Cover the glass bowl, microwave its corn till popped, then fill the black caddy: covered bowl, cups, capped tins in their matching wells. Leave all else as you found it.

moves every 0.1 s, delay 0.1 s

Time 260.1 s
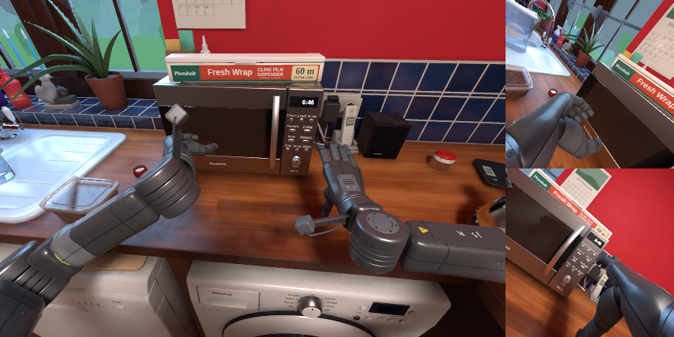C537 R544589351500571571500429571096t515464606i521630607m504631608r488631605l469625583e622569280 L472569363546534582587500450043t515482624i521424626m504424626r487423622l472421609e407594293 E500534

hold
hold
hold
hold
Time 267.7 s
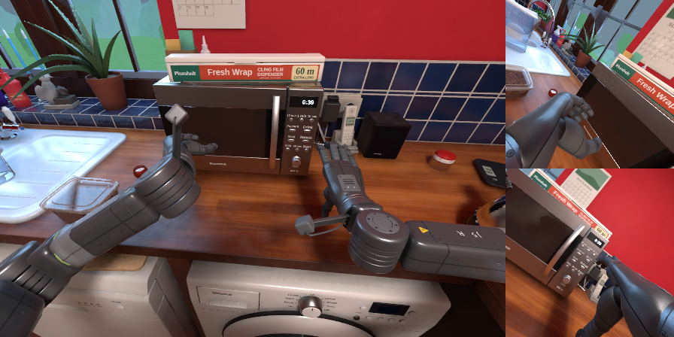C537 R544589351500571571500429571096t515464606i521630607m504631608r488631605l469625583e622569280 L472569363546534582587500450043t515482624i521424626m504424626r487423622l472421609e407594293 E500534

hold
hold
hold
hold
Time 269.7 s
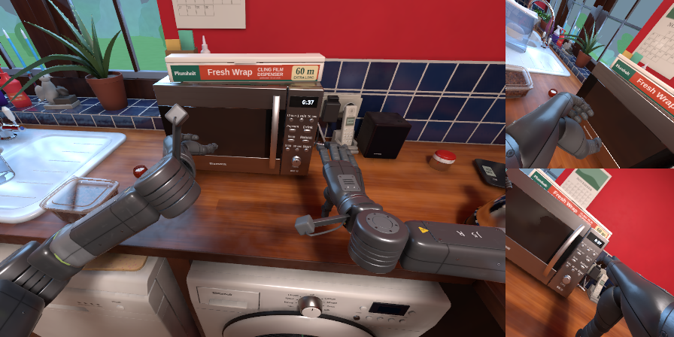C537 R544589351500571571500429571096t515464606i521630607m504631608r488631605l469625583e622569280 L472569363546534582587500450043t515482624i521424626m504424626r487423622l472421609e407594293 E500534

hold
hold
hold
hold
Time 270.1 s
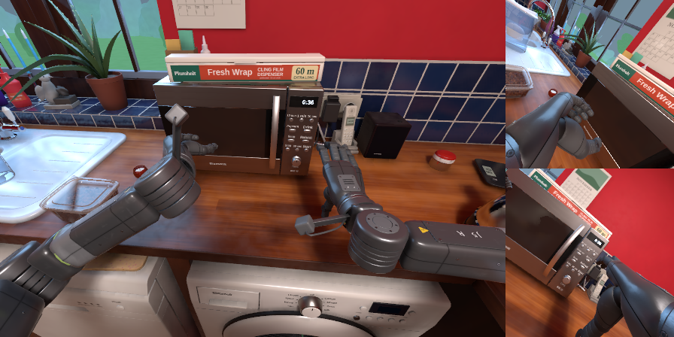C537 R544589351500571571500429571096t515464606i521630607m504631608r488631605l469625583e622569280 L472569363546534582587500450043t515482624i521424626m504424626r487423622l472421609e407594293 E500534

hold
hold
hold
hold
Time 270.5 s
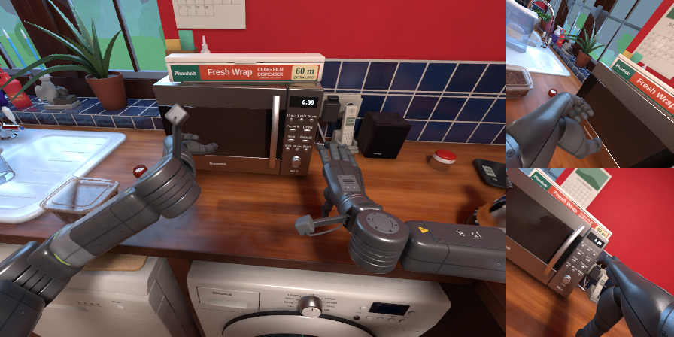C537 R544589351500571571500429571096t515464606i521630607m504631608r488631605l469625583e622569280 L472569363546534582587500450043t515482624i521424626m504424626r487423622l472421609e407594293 E500534

hold
hold
hold
hold
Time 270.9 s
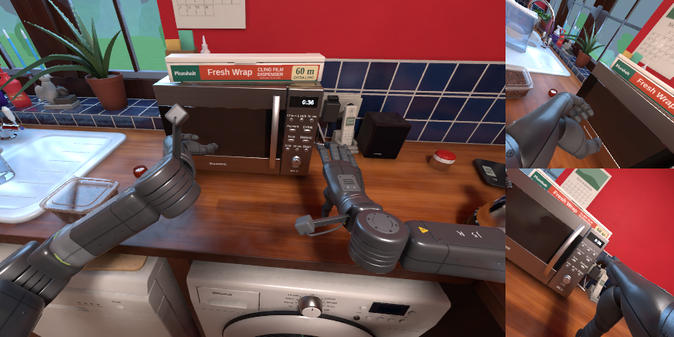C537 R544589351500571571500429571096t515464606i521630607m504631608r488631605l469625583e622569280 L472569363546534582587500450043t515482624i521424626m504424626r487423622l472421609e407594293 E500534

hold
hold
hold
hold
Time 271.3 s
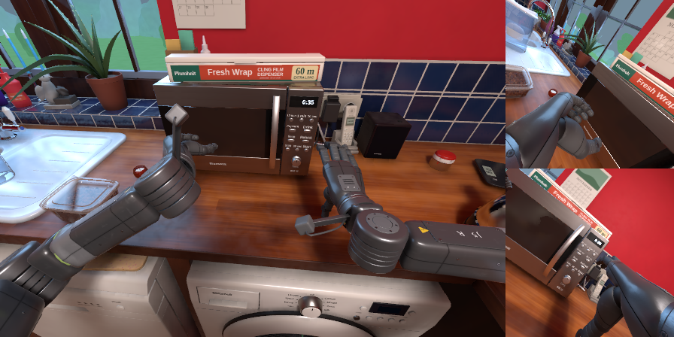C537 R544589351500571571500429571096t515464606i521630607m504631608r488631605l469625583e622569280 L472569363546534582587500450043t515482624i521424626m504424626r487423622l472421609e407594293 E500534

hold
hold
hold
hold
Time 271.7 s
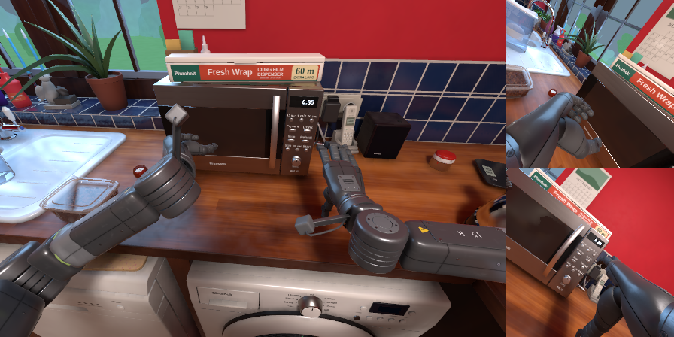C537 R544589351500571571500429571096t515464606i521630607m504631608r488631605l469625583e622569280 L472569363546534582587500450043t515482624i521424626m504424626r487423622l472421609e407594293 E500534

hold
hold
hold
hold
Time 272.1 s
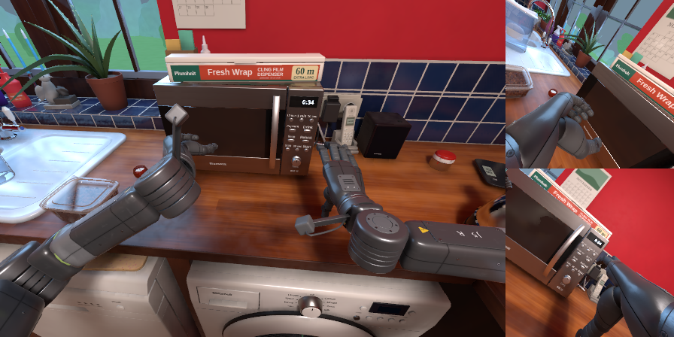C537 R544589351500571571500429571096t515464606i521630607m504631608r488631605l469625583e622569280 L472569363546534582587500450043t515482624i521424626m504424626r487423622l472421609e407594293 E500534

hold
hold
hold
hold
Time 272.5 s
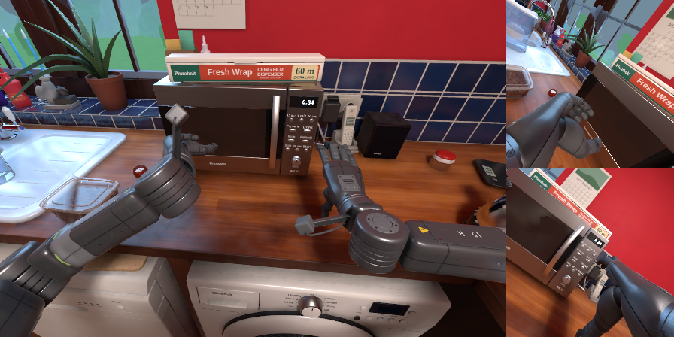C537 R544589351500571571500429571096t515464606i521630607m504631608r488631605l469625583e622569280 L472569363546534582587500450043t515482624i521424626m504424626r487423622l472421609e407594293 E500534

hold
hold
hold
hold
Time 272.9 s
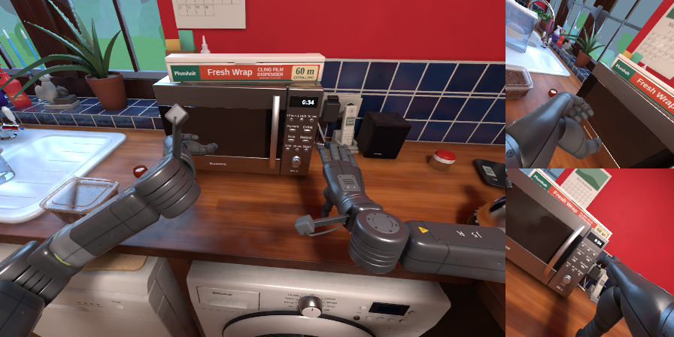C537 R544589351500571571500429571096t515464606i521630607m504631608r488631605l469625583e622569280 L472569363546534582587500450043t515482624i521424626m504424626r487423622l472421609e407594293 E500534

hold
hold
hold
hold
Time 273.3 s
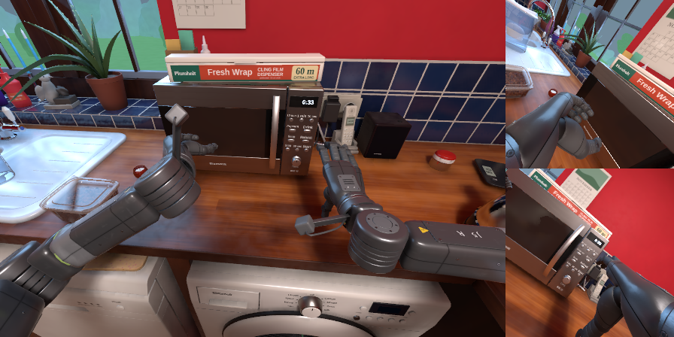C537 R544589351500571571500429571096t515464606i521630607m504631608r488631605l469625583e622569280 L472569363546534582587500450043t515482624i521424626m504424626r487423622l472421609e407594293 E500534

hold
hold
hold
hold
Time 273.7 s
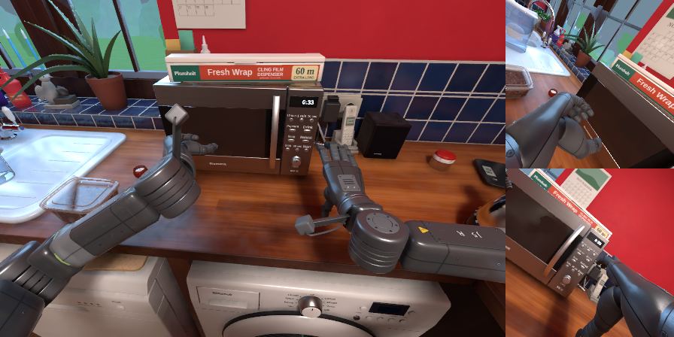C537 R544589351500571571500429571096t515464606i521630607m504631608r488631605l469625583e622569280 L472569363546534582587500450043t515482624i521424626m504424626r487423622l472421609e407594293 E500534

hold
hold
hold
hold
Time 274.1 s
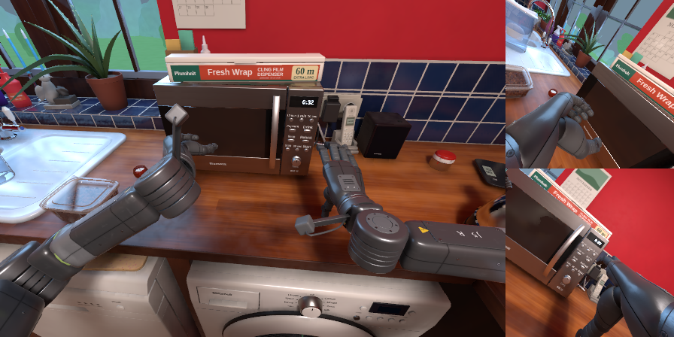C537 R544589351500571571500429571096t515464606i521630607m504631608r488631605l469625583e622569280 L472569363546534582587500450043t515482624i521424626m504424626r487423622l472421609e407594293 E500534

hold
hold
hold
hold
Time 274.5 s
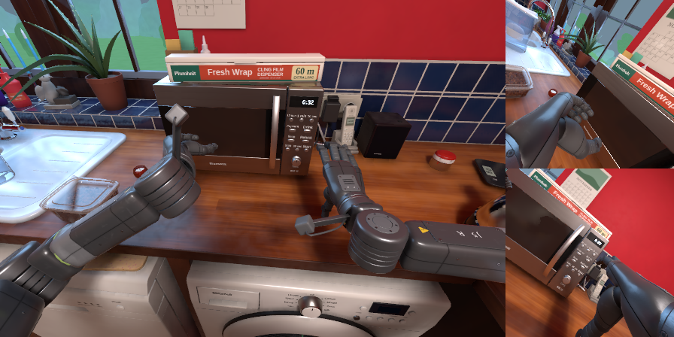C537 R544589351500571571500429571096t515464606i521630607m504631608r488631605l469625583e622569280 L472569363546534582587500450043t515482624i521424626m504424626r487423622l472421609e407594293 E500534

hold
hold
hold
hold
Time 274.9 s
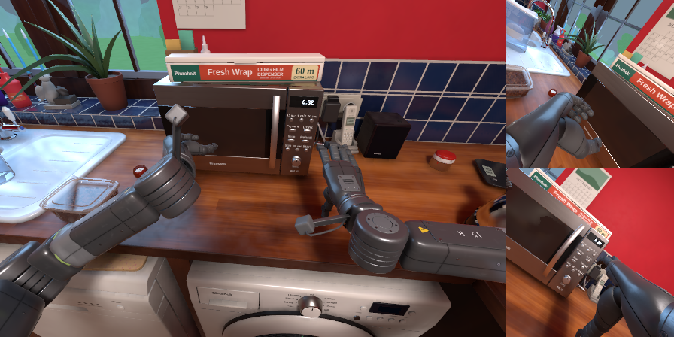C537 R544589351500571571500429571096t515464606i521630607m504631608r488631605l469625583e622569280 L472569363546534582587500450043t515482624i521424626m504424626r487423622l472421609e407594293 E500534

hold
hold
hold
hold
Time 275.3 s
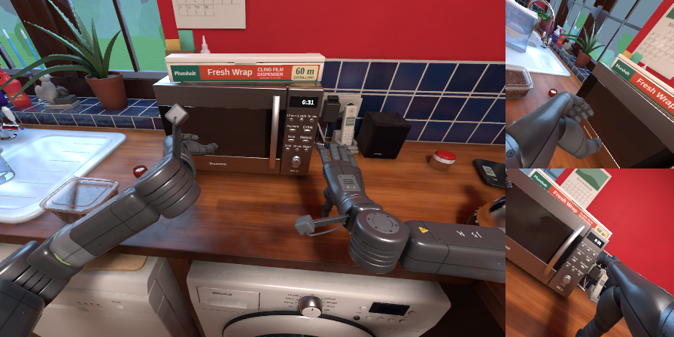C537 R544589351500571571500429571096t515464606i521630607m504631608r488631605l469625583e622569280 L472569363546534582587500450043t515482624i521424626m504424626r487423622l472421609e407594293 E500534

hold
hold
hold
hold
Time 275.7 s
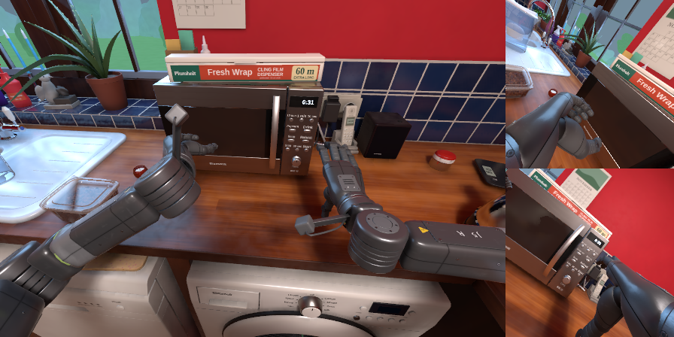C537 R544589351500571571500429571096t515464606i521630607m504631608r488631605l469625583e622569280 L472569363546534582587500450043t515482624i521424626m504424626r487423622l472421609e407594293 E500534

hold
hold
hold
hold
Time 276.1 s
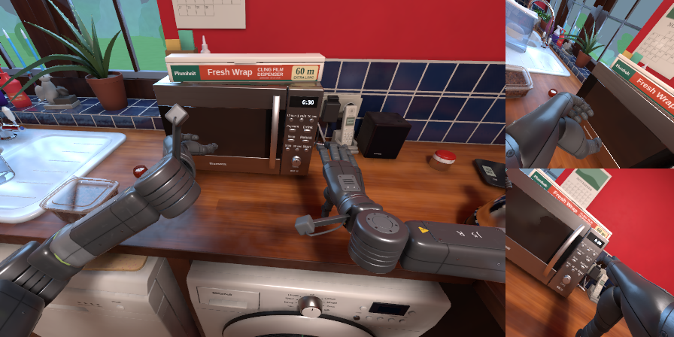C537 R544589351500571571500429571096t515464606i521630607m504631608r488631605l469625583e622569280 L472569363546534582587500450043t515482624i521424626m504424626r487423622l472421609e407594293 E500534

hold
hold
hold
hold
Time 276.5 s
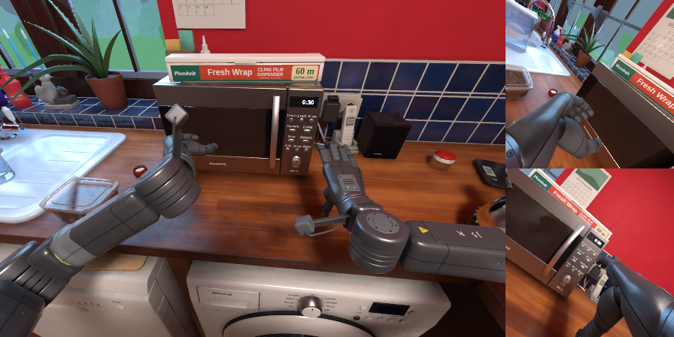C537 R544589351500571571500429571096t515464606i521630607m504631608r488631605l469625583e622569280 L472569363546534582587500450043t515482624i521424626m504424626r487423622l472421609e407594293 E500534

hold
hold
hold
hold
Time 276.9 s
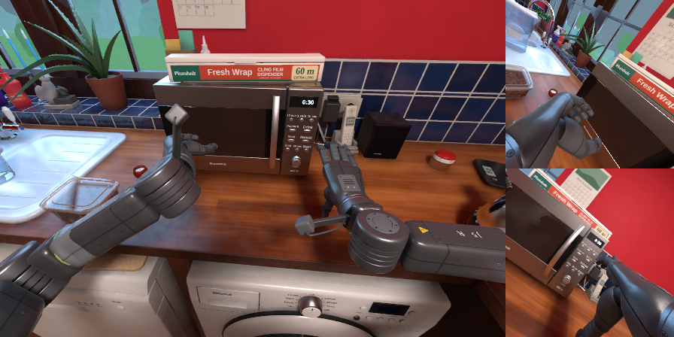C537 R544589351500571571500429571096t515464606i521630607m504631608r488631605l469625583e622569280 L472569363546534582587500450043t515482624i521424626m504424626r487423622l472421609e407594293 E500534

hold
hold
hold
hold
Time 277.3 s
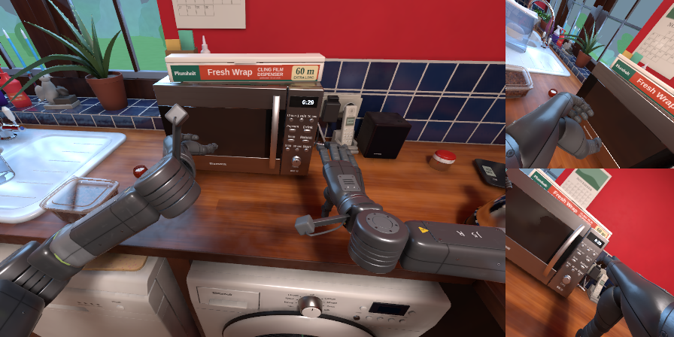C537 R544589351500571571500429571096t515464606i521630607m504631608r488631605l469625583e622569280 L472569363546534582587500450043t515482624i521424626m504424626r487423622l472421609e407594293 E500534

hold
hold
hold
hold
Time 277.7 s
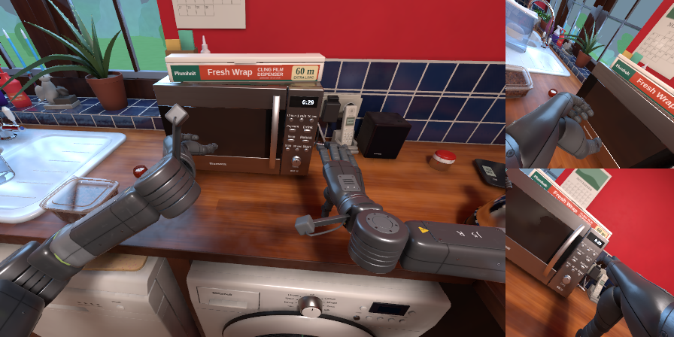C537 R544589351500571571500429571096t515464606i521630607m504631608r488631605l469625583e622569280 L472569363546534582587500450043t515482624i521424626m504424626r487423622l472421609e407594293 E500534

hold
hold
hold
hold
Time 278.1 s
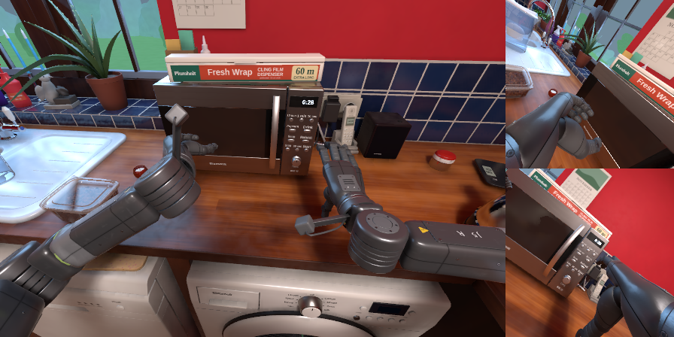C537 R544589351500571571500429571096t515464606i521630607m504631608r488631605l469625583e622569280 L472569363546534582587500450043t515482624i521424626m504424626r487423622l472421609e407594293 E500534

hold
hold
hold
hold
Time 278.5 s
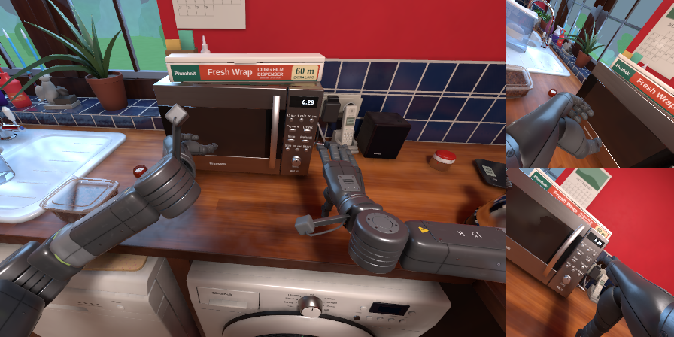C537 R544589351500571571500429571096t515464606i521630607m504631608r488631605l469625583e622569280 L472569363546534582587500450043t515482624i521424626m504424626r487423622l472421609e407594293 E500534

hold
hold
hold
hold
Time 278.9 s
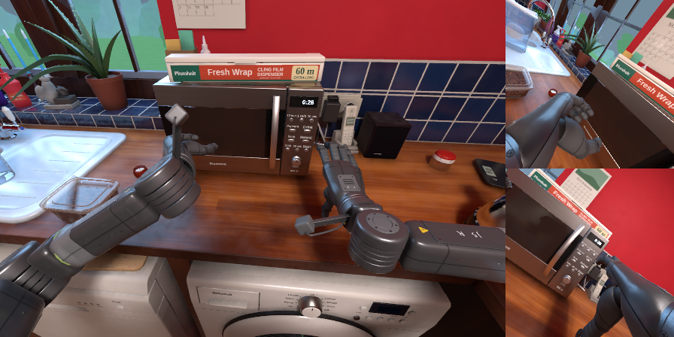C537 R544589351500571571500429571096t515464606i521630607m504631608r488631605l469625583e622569280 L472569363546534582587500450043t515482624i521424626m504424626r487423622l472421609e407594293 E500534

hold
hold
hold
hold
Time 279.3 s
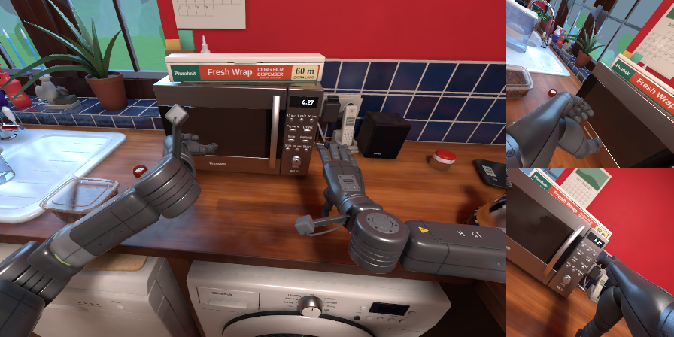C537 R544589351500571571500429571096t515464606i521630607m504631608r488631605l469625583e622569280 L472569363546534582587500450043t515482624i521424626m504424626r487423622l472421609e407594293 E500534

hold
hold
hold
hold
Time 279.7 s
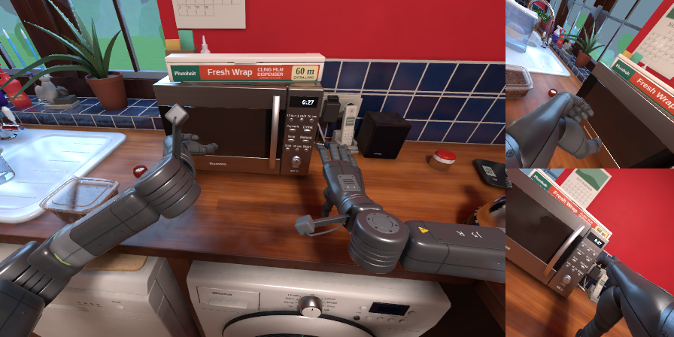C537 R544589351500571571500429571096t515464606i521630607m504631608r488631605l469625583e622569280 L472569363546534582587500450043t515482624i521424626m504424626r487423622l472421609e407594293 E500534

hold
hold
hold
hold
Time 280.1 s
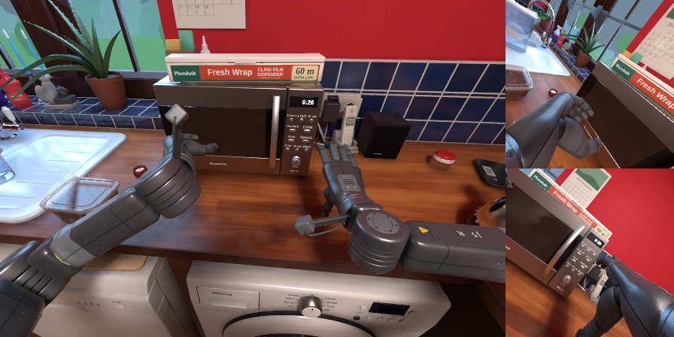C537 R544589351500571571500429571096t515464606i521630607m504631608r488631605l469625583e622569280 L472569363546534582587500450043t515482624i521424626m504424626r487423622l472421609e407594293 E500534

hold
hold
hold
hold
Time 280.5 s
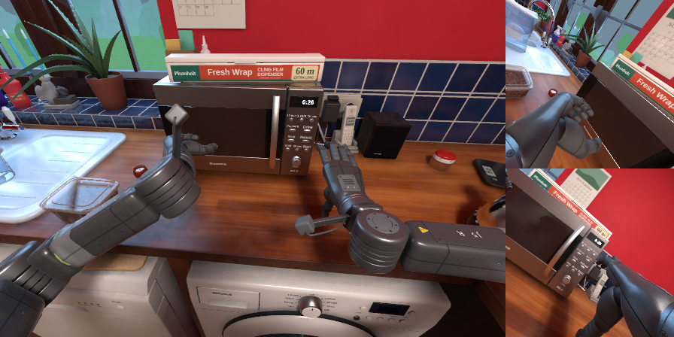C537 R544589351500571571500429571096t515464606i521630607m504631608r488631605l469625583e622569280 L472569363546534582587500450043t515482624i521424626m504424626r487423622l472421609e407594293 E500534

hold
hold
hold
hold
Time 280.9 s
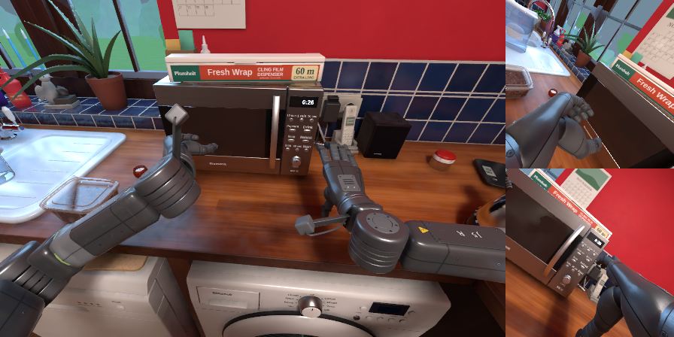C537 R544589351500571571500429571096t515464606i521630607m504631608r488631605l469625583e622569280 L472569363546534582587500450043t515482624i521424626m504424626r487423622l472421609e407594293 E500534

hold
hold
hold
hold
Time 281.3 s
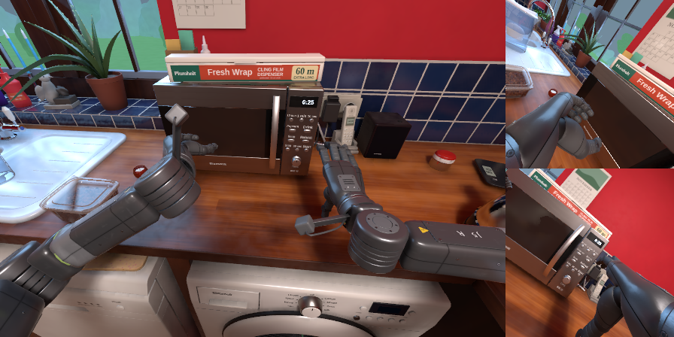C537 R544589351500571571500429571096t515464606i521630607m504631608r488631605l469625583e622569280 L472569363546534582587500450043t515482624i521424626m504424626r487423622l472421609e407594293 E500534

hold
hold
hold
hold
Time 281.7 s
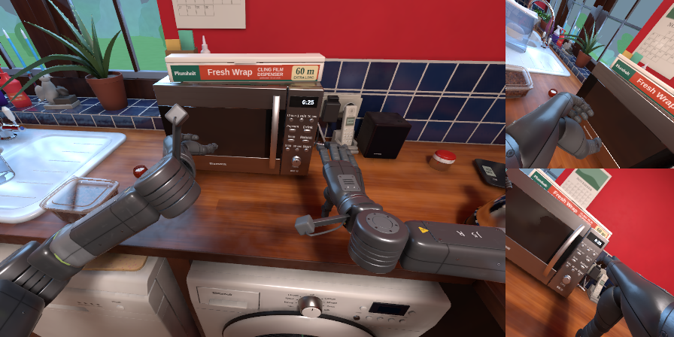C537 R544589351500571571500429571096t515464606i521630607m504631608r488631605l469625583e622569280 L472569363546534582587500450043t515482624i521424626m504424626r487423622l472421609e407594293 E500534

hold
hold
hold
hold
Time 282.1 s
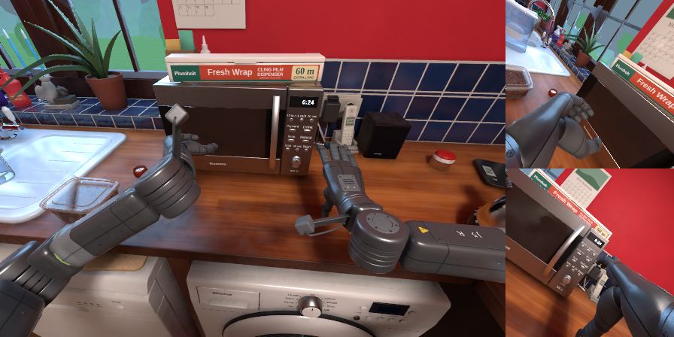C537 R544589351500571571500429571096t515464606i521630607m504631608r488631605l469625583e622569280 L472569363546534582587500450043t515482624i521424626m504424626r487423622l472421609e407594293 E500534

hold
hold
hold
hold
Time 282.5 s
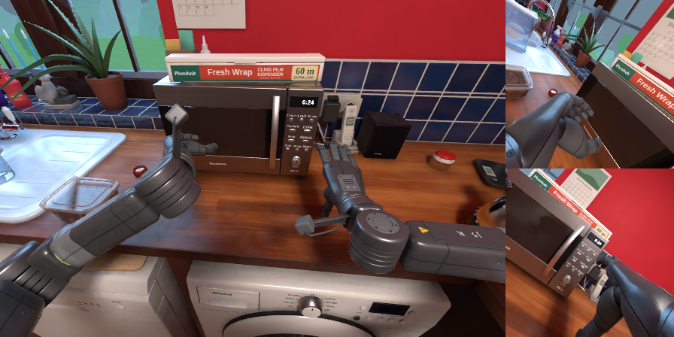C537 R544589351500571571500429571096t515464606i521630607m504631608r488631605l469625583e622569280 L472569363546534582587500450043t515482624i521424626m504424626r487423622l472421609e407594293 E500534

hold
hold
hold
hold
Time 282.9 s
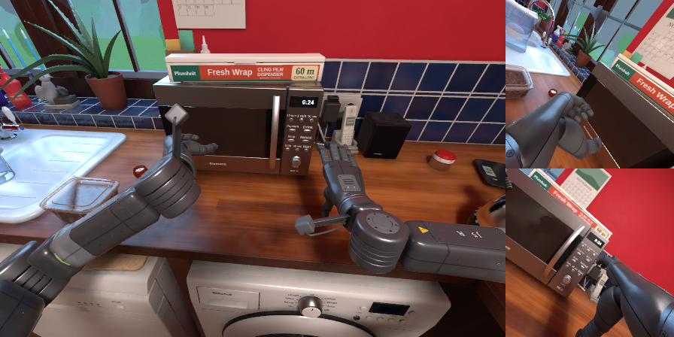C537 R544589351500571571500429571096t515464606i521630607m504631608r488631605l469625583e622569280 L472569363546534582587500450043t515482624i521424626m504424626r487423622l472421609e407594293 E500534

hold
hold
hold
hold
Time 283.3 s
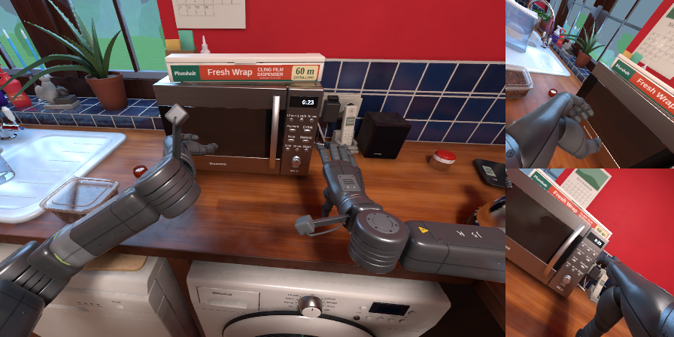C537 R544589351500571571500429571096t515464606i521630607m504631608r488631605l469625583e622569280 L472569363546534582587500450043t515482624i521424626m504424626r487423622l472421609e407594293 E500534

hold
hold
hold
hold
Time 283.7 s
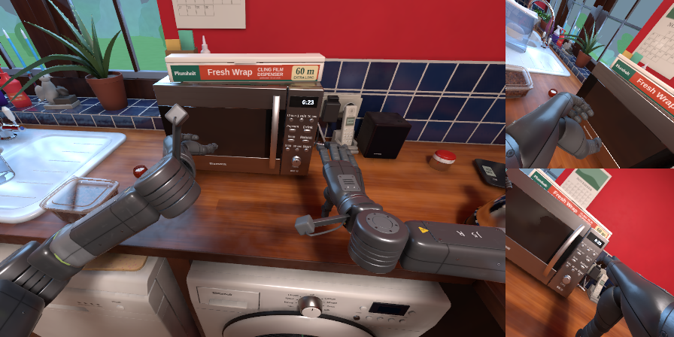C537 R544589351500571571500429571096t515464606i521630607m504631608r488631605l469625583e622569280 L472569363546534582587500450043t515482624i521424626m504424626r487423622l472421609e407594293 E500534

hold
hold
hold
hold
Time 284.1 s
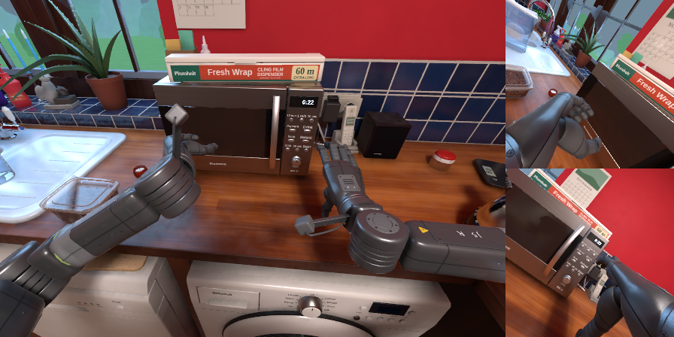C537 R544589351500571571500429571096t515464606i521630607m504631608r488631605l469625583e622569280 L472569363546534582587500450043t515482624i521424626m504424626r487423622l472421609e407594293 E500534

hold
hold
hold
hold
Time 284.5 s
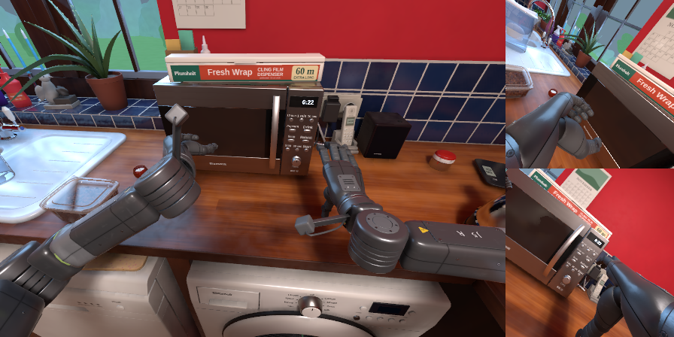C537 R544589351500571571500429571096t515464606i521630607m504631608r488631605l469625583e622569280 L472569363546534582587500450043t515482624i521424626m504424626r487423622l472421609e407594293 E500534

hold
hold
hold
hold
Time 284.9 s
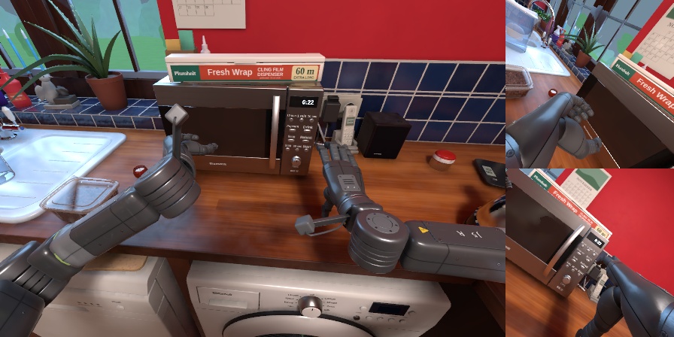C537 R544589351500571571500429571096t515464606i521630607m504631608r488631605l469625583e622569280 L472569363546534582587500450043t515482624i521424626m504424626r487423622l472421609e407594293 E500534

hold
hold
hold
hold
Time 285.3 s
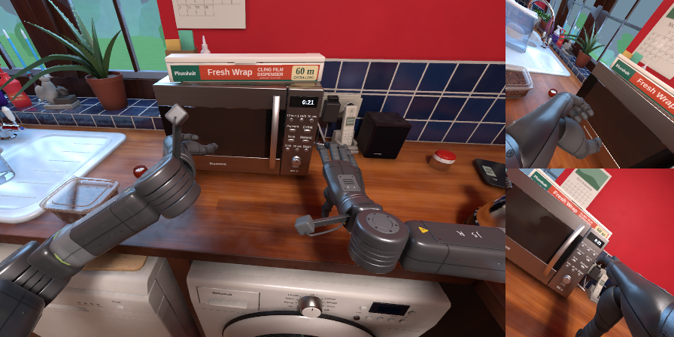C537 R544589351500571571500429571096t515464606i521630607m504631608r488631605l469625583e622569280 L472569363546534582587500450043t515482624i521424626m504424626r487423622l472421609e407594293 E500534

hold
hold
hold
hold
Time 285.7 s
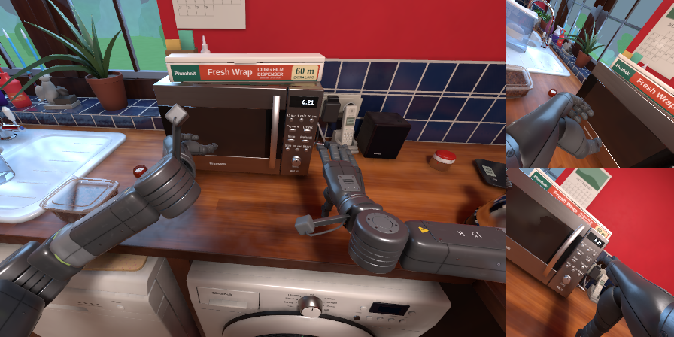C537 R544589351500571571500429571096t515464606i521630607m504631608r488631605l469625583e622569280 L472569363546534582587500450043t515482624i521424626m504424626r487423622l472421609e407594293 E500534

hold
hold
hold
hold
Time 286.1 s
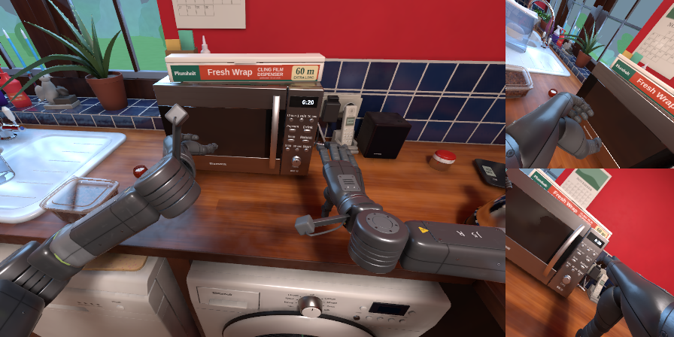C537 R544589351500571571500429571096t515464606i521630607m504631608r488631605l469625583e622569280 L472569363546534582587500450043t515482624i521424626m504424626r487423622l472421609e407594293 E500534

hold
hold
hold
hold
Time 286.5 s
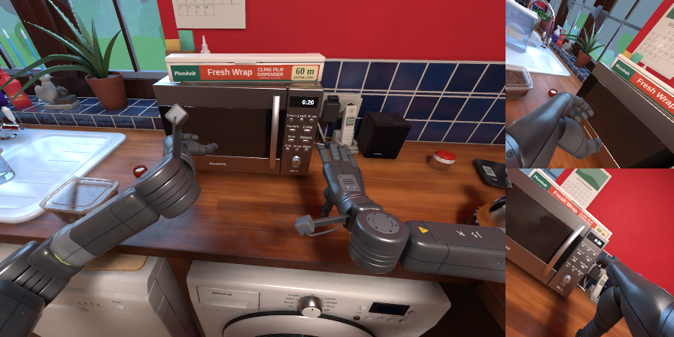C537 R544589351500571571500429571096t515464606i521630607m504631608r488631605l469625583e622569280 L472569363546534582587500450043t515482624i521424626m504424626r487423622l472421609e407594293 E500534

hold
hold
hold
hold
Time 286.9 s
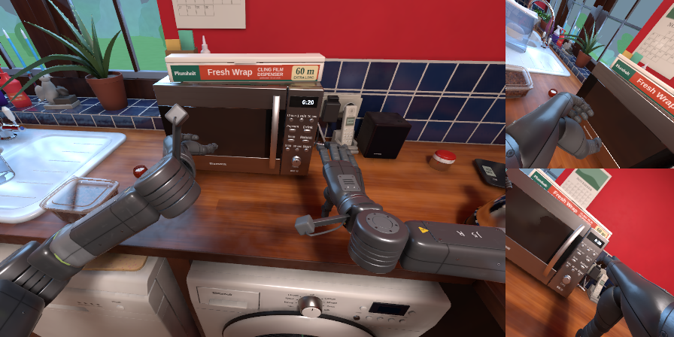C537 R544589351500571571500429571096t515464606i521630607m504631608r488631605l469625583e622569280 L472569363546534582587500450043t515482624i521424626m504424626r487423622l472421609e407594293 E500534

hold
hold
hold
hold
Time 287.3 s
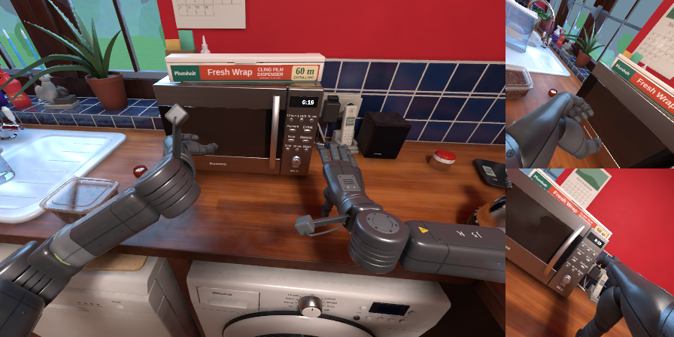C537 R544589351500571571500429571096t515464606i521630607m504631608r488631605l469625583e622569280 L472569363546534582587500450043t515482624i521424626m504424626r487423622l472421609e407594293 E500534

hold
hold
hold
hold
